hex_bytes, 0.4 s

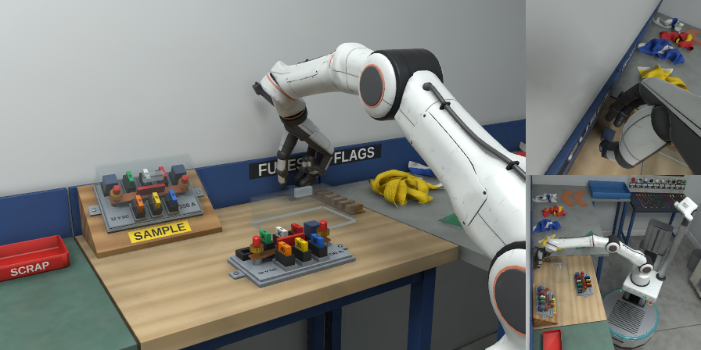R 71 357 1297, -28 94 18, 82 14 55, 38, tips 21 36 176, 34 96 178, 9 96 178, -14 57 94, -30 56 85. Base. Camera 415, 0 26 97, 100 2 0

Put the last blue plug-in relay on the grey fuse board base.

801802809800800800B90800800800800800800800800800800800800800800800800800800
